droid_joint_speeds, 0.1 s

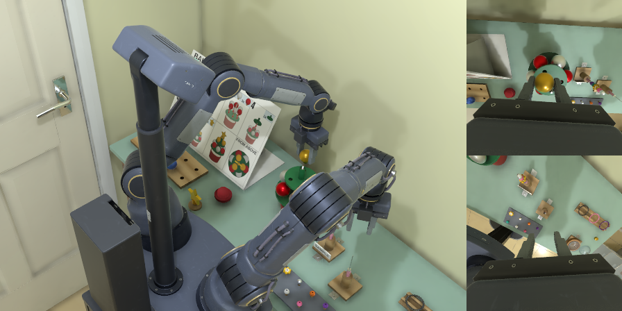R joints 9 10 12 108 -24 65 -22, 395 -254 281, 0 0 -100, 60 -80 0, 40. L joints -37 49 -28 80 2 61 14, 527 57 216, 0 0 -100, -4 -100 0, 38. Torso joints 556. Base. Camera -499 -785 1497, 47 54 -70, 76 -65 2

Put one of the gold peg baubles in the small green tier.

[0.00, 0.00, 0.00, 0.00, 0.00, 0.00, 0.00, 0.64, 0.06, 0.13, 0.04, 0.08, 0.02, -0.22, -0.01, 0.74, 0.001, 0.000, 0.000, 0.00]
